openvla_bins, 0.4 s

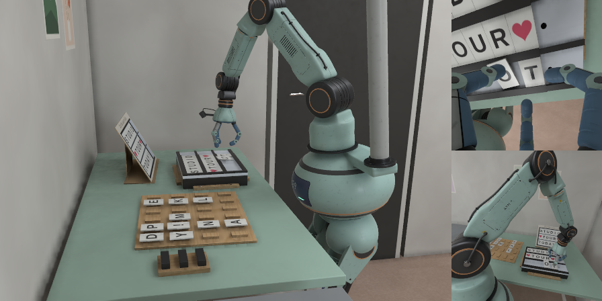R -12 -25 1793, -7 99 15, 55 -9 83, 57, tips 0 -41 143, 30 17 136, -30 17 136. Base. Camera 541, 0 -97 -26

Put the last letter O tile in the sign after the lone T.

130 131 117 128 182 142 96 128 128 128 128 128 128 128 128 128 128 128 128
